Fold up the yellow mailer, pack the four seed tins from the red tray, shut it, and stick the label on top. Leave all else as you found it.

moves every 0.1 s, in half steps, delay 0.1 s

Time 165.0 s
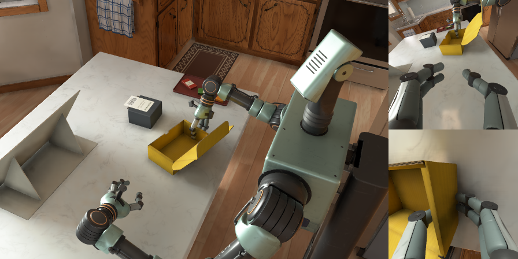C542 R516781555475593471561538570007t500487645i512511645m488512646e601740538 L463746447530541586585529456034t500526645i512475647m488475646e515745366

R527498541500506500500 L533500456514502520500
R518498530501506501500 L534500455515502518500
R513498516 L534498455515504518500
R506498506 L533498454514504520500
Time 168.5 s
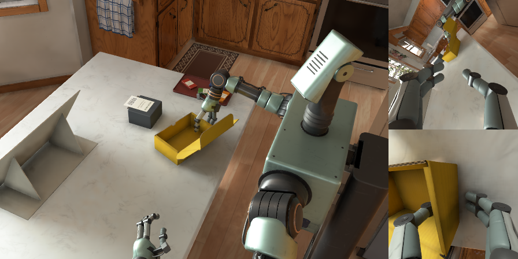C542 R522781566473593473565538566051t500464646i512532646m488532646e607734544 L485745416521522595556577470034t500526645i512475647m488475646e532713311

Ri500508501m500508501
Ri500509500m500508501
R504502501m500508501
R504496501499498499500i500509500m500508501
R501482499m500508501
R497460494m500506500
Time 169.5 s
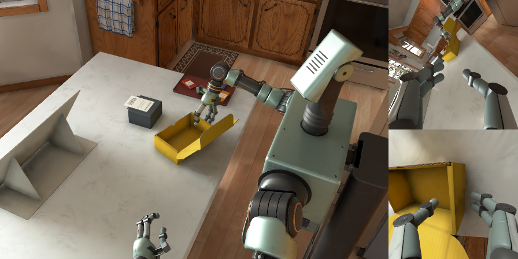C542 R521769564473592471564539566059t500463646i512540647m488540647e607731547 L485745417521522595556577470034t500526645i512475647m488475646e532713311

R503444517503508497500
R514470559509526486500
R521490592511538480500
R521496603516540482500
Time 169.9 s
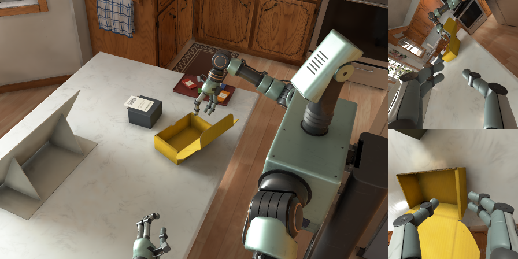C542 R522759569474593476570536561056t500463646i512536647m488537647e606725551 L485745417521522595556577470034t500526645i512475647m488475646e532713311

R519496605517540483500
R516494602516540485500
R516494602517540486500
R516494602517540486500
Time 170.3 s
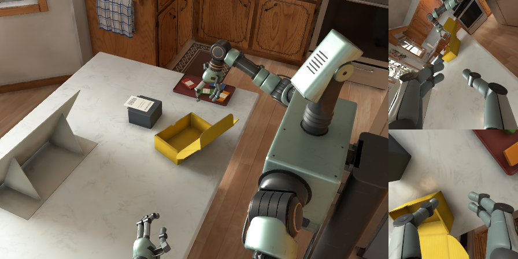C542 R526758592481598492589520540056t500463646i512536647m488537647e600722554 L485745417521522595556577470034t500526645i512475647m488475646e532713311

R518496603517540483500
R521496603516542479500
R516498579514534480500
R510498538
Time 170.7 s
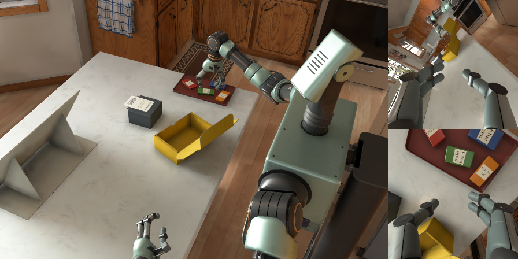C542 R530757614494600506599505514056t500463646i512536647m488537647e588717556 L485745417521522595556577470034t500526645i512475647m488475646e532713311

hold
hold
hold
B499498501
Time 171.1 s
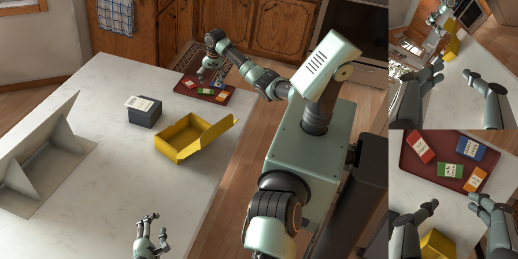C542 R531757619499600510600500507056t500463646i512536647m488537647e584715556 L485745417521522595556577470034t500526645i512475647m488475646e532713311

B496494505
B492486510
B488478516
B485471521
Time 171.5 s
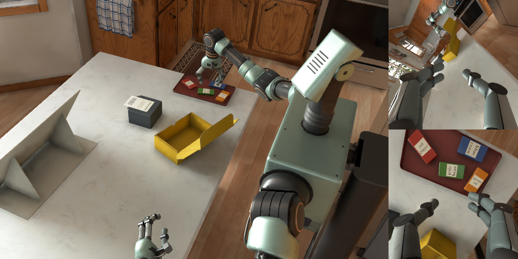C542 R530757620499599510600500508056t500463646i512536647m488537647e584716557 L487746416520521596557577471034t500526645i512475647m488475646e536713312

B481465526
B478458531
B475452536
B473448539
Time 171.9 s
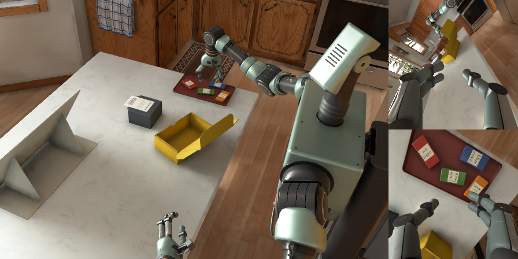C542 R529757625498599510599500515056t500463646i512536647m488537647e588716566 L501745419513521597558577475034t500526645i512475647m488475646e557713318

B471444542
B469439545
B468436547
B468437547
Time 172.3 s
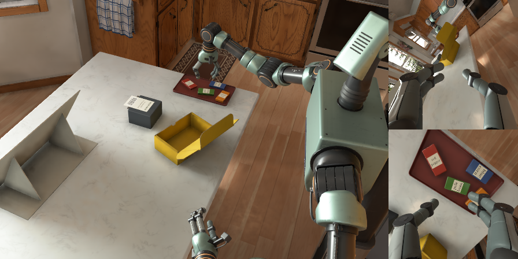C542 R525757632497599510596500528056t500463646i512536647m488537647e591716581 L523746424501521598561577483034t500526645i512475647m488475646e591713332

B466434549
B467435548
B467435548
B469439545
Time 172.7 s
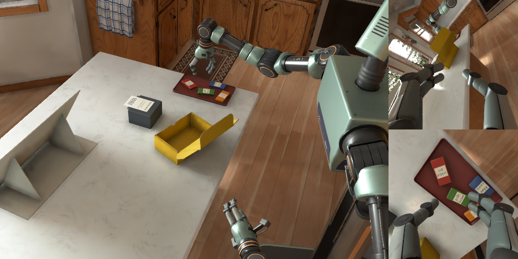C542 R520757641496599509591500541056t500463646i512536647m488537647e592715599 L547745435487522597563577491034t500526645i512475647m488475646e628713352

B470442543
B472446540
B474449538
B477456533
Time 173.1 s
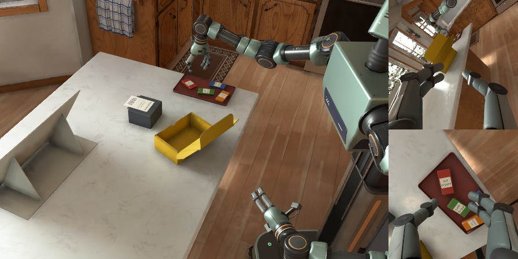C542 R515757648494599508585500552056t500463646i512536647m488537647e591715616 L569745447475522594563577499034t500526645i512475647m488475646e659713375

B480462529
B483468524
B486475519
B489481514
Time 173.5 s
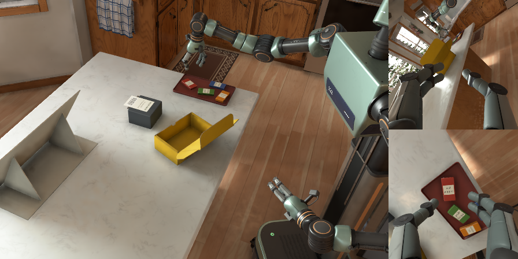C542 R511757653494599508580500559056t500463646i512536647m488537647e589715627 L582745457466522592563577505034t500526645i512475647m488475646e678713393

B494489508
hold
hold
hold
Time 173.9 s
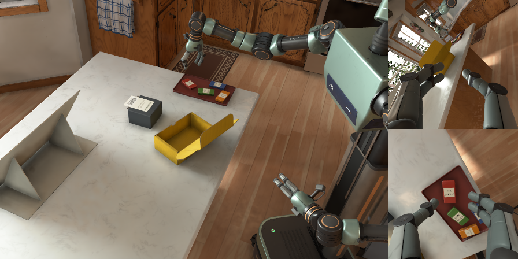C542 R509757654493599508579501562056t500463646i512536647m488537647e589715630 L586745461464522591563577507034t500526645i512475647m488475646e684713400

hold
hold
hold
hold
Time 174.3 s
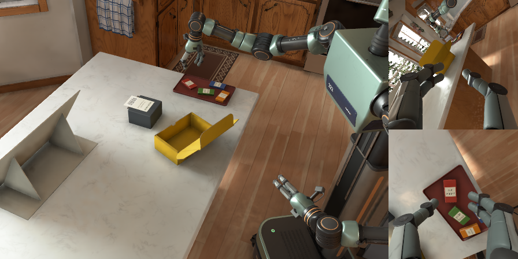C542 R509757653493599508579500562056t500463646i512536647m488537647e589716630 L585745460464522591563577507034t500526645i512475647m488475646e684713399

hold
hold
hold
R500526494t500498500i500502500m500501500
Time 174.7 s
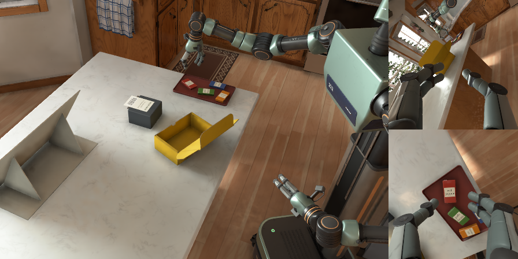C542 R509757653493599508579500562056t500463646i512536647m488537647e589715630 L585745460464522591563577507034t500526645i512475647m488475646e684713399

R497556491
R496572487t500498500
R493568487
R494570491
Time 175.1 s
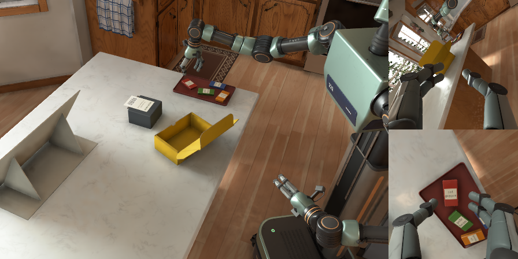C542 R508767652494600508579500562059t500462646i512537646m488537647e589718628 L585745460464522591563577507034t500526645i512475647m488475646e684713399

R497566497501502501500
R499546501
R501524501
R501508501
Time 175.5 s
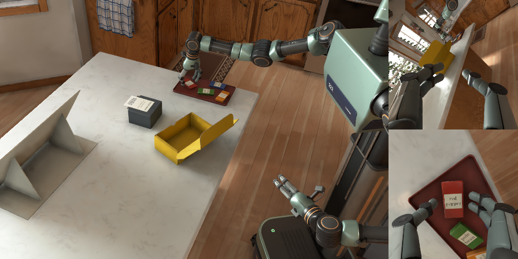C542 R507781651494599508579500561059t500461646i512538646m488537647e587720624 L585745460464522591563577507034t500526645i512475647m488475646e684713399

hold
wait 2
Rm500501499
hold
Rt500508500i500492500m500491500
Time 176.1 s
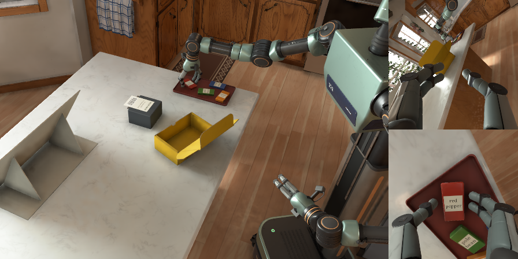C542 R507782651493599508579500561059t500461646i512538646m488538647e587720623 L585745460464522591563577507034t500526645i512475647m488475646e684713399

Rt500512500i500488500m500488500
Rt500512500i500488500
Rt500504500i500497500m500497500
Rt500507498i500495499m500495499
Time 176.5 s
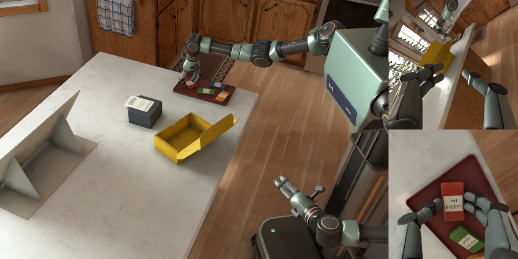C542 R507782651493599508579500561040t500471646i512528647m488528647e587720623 L585745460464522591563577507034t500526645i512475647m488475646e684713399

Rt500516495i500488497m500488497
Rt500525490i500480494m500481494
Rt500525490i500480494m500480494
Rt500525490i500479493m500479494
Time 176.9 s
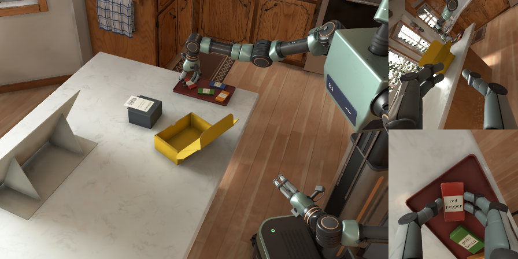C542 R507782651493599508579500561036t500474645i512527646m488527646e587720623 L585745460464522591563577507034t500526645i512475647m488475646e684713399

R503498500
Rt500524491
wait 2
R503490500
R503480500
R503466500
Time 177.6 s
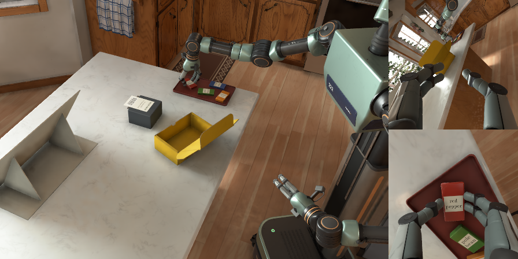C542 R507781651493599508579500561036t500474645i512527646m488527646e587720624 L585745460464522591563577507034t500526645i512475647m488475646e684713399

R499456496
R482446467501498504500
R465440433503496509500
R457450408503496511500
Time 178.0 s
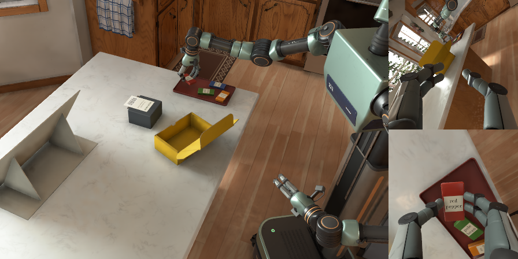C542 R504771647491599509579502562036t500474645i512527646m488527646e587720624 L586745460464522591563577507034t500526645i512475647m488475646e684713399

R458464401503496511500
R458470398501496510500
R455472395501496510500
R464478395500496508500
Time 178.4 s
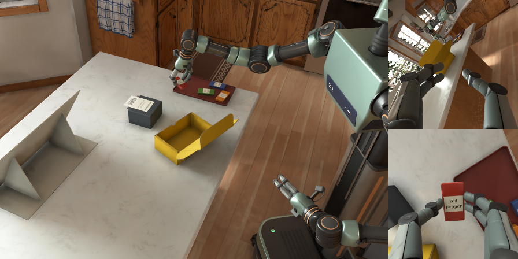C542 R494764626483598510576506564036t500474645i512527646m488527646e583722614 L585745460464522591563577507034t500526645i512475647m488475646e684713399

R474482391499496507500
R485486388499496504500
R492490384497496503500
R497494385497496503500
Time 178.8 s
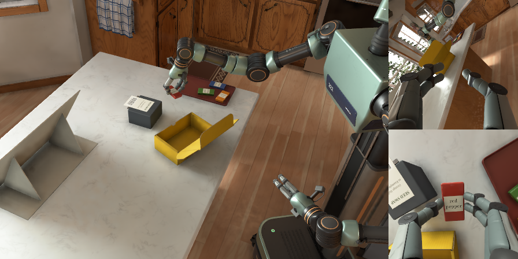C542 R489761603479597509574510566036t500474645i512527646m488527646e579723600 L585745460464522591563577507034t500526645i512475647m488475646e684713399

R499496385499494501500
R502498388
R508498385497496500500
R519498391497496497500
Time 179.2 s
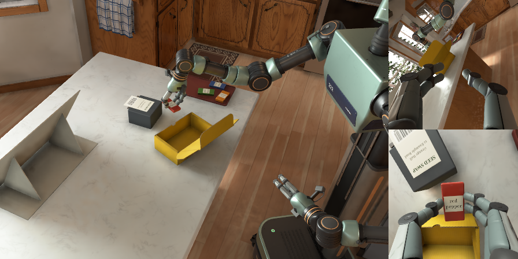C542 R488761578478597508572511568036t500474645i512527646m488527646e578724584 L585745460464522591563577507034t500526645i512475647m488475646e684713399

R530498391499494493500
R536498391499496493500
R536504397499496493500
R535528407500496489500
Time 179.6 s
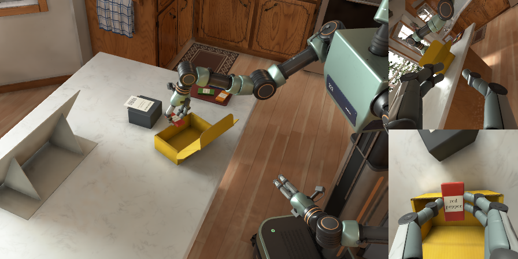C542 R494761554482598506570509571036t500474645i512527646m488527646e579723570 L585745460464522591563577507034t500526645i512475647m488475646e684713399

R527554428501496487500
R516584459500498489500
R504598487501500490500
R501576504
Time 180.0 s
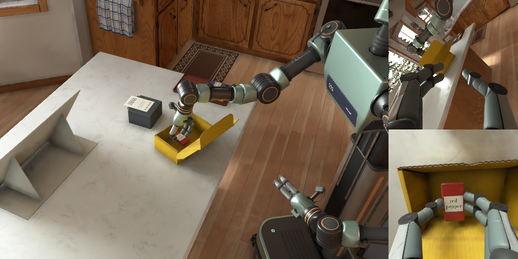C542 R498774541490599507569502572036t500474645i512527646m488527646e580721561 L586745459464521591563577507034t500526645i512475647m488475646e684713399

R501538504500500497500
R503512503
hold
hold
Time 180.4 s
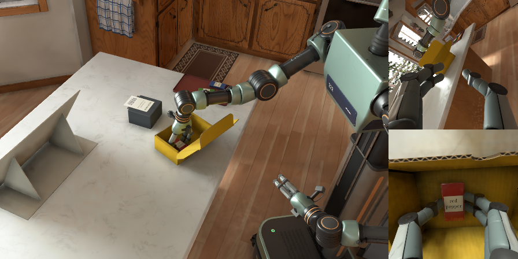C542 R498782542493599508569500572036t500474645i512527646m488527646e578718561 L585745460464522591563577507034t500526645i512475647m488475646e684713399

hold
Rt500518494i500484496m500484496
Rt500506499i500494499m500495499
Rt500499500i500501500m500501500
Rt500498500i500502500m500502500
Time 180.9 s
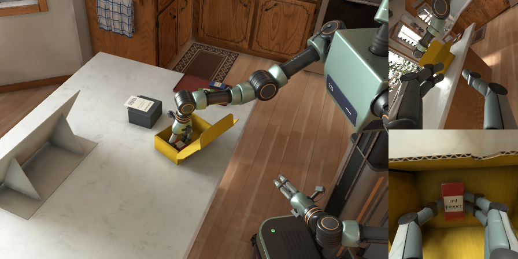C542 R498782541493599508569500572037t500473645i512527646m488527646e578718561 L586745460464522591563577507034t500526645i512475647m488475646e684713399

Rt500498499i500504500m500504500
Rt500497500i500504500m500505500
Rt500492500i500507500m500509501
Rm500511501
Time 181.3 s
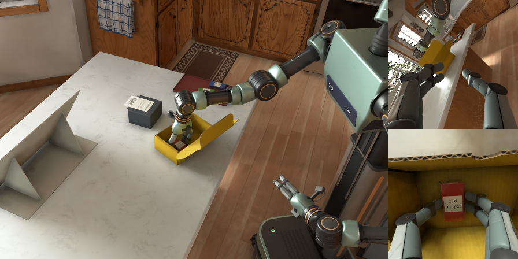C542 R498782541493599507569500572043t500470645i512531646m488529646e578718561 L585745460464521591563577507034t500526645i512475647m488475646e684713399

Rm500511501
Rm500510501
Rm500508501
Rm500507501
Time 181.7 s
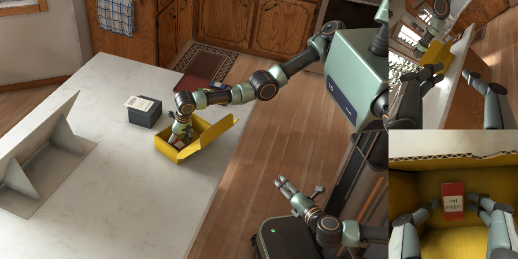C542 R498782541493599507569500572056t500463645i512536646m488537646e578718561 L586745460464521591563577507034t500526645i512475647m488475646e684713399

R503494503
R503454503499500504500m500505501
R503412506497500508500m500499500
R507398524497496511500m500495499
R510408550499492513500m500494499
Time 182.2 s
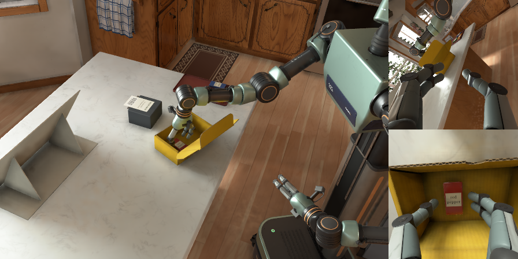C542 R498773542490599507569502572059t500463645i512536646m488542647e580721561 L585745460464522591563577507034t500526645i512475647m488475646e684713399

R509442581501486510500m500496500
R511474605503482509500
R511494616504480507500
R511496619504480507500m500499500
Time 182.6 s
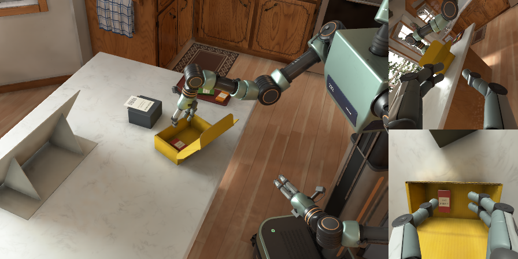C542 R500760556481598505562508578056t500463645i512536646m488537647e584729569 L586745460464521591563577507034t500526645i512475647m488475646e684713399

R516496613503480506500
R523498612504480504500
R529502612506480500500
R535504612506480497500
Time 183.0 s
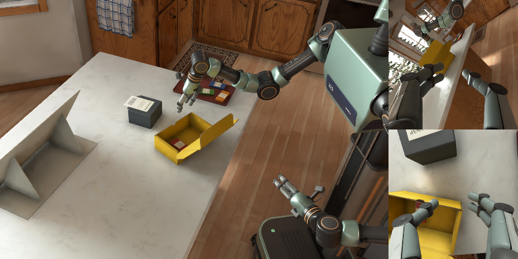C542 R503760583476597505548507588056t500463645i512536646m488536647e590737593 L585745460464521591563577507034t500526645i512475647m488475646e684713399

R539504608504480496500
R540504606504480496500
R543506606504480496500
R547510602504480493500
